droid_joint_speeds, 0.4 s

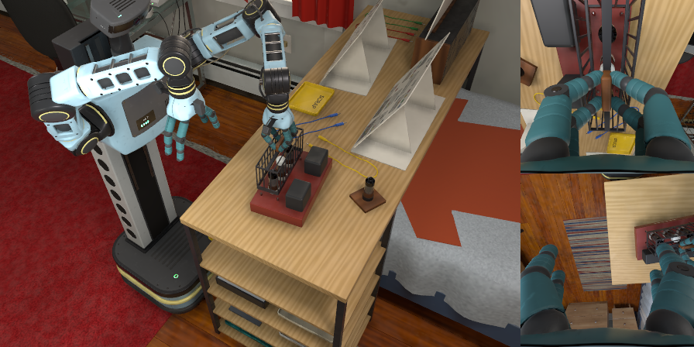R joints 156 21 -128 75 -33 102 129, 460 -137 1197, 0 0 -100, 0 100 0, 112, tips 19 -66 131, 19 66 131, -19 66 131, -19 -66 131. L joints 124 29 -114 89 -62 85 -118, 520 130 992, 0 0 -100, -98 -19 0, 4, tips 19 9 130, 19 -11 131, -19 -11 131, -19 10 130. Torso joints 609. Base. Camera 1131 -704 1969, -44 53 -73, 81 59 -6

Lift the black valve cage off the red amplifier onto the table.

[0.00, 0.00, 0.00, 0.00, 0.00, 0.00, 0.00, 0.00, 0.000, 0.000, 0.000, 0.000, 0.000, 0.000, 0.000, 0.000, 0.000, 0.000, 0.000, 0.000, 0.26, -0.06, 0.16, -0.04, 0.22, 0.29, 0.10, 1.00, 0.000, 0.000, 0.000, 0.000, 0.000, 0.000, 0.000, 0.000, 0.000, 0.000, 0.000, 0.000, -0.001, 0.000, 0.000, 0.000]
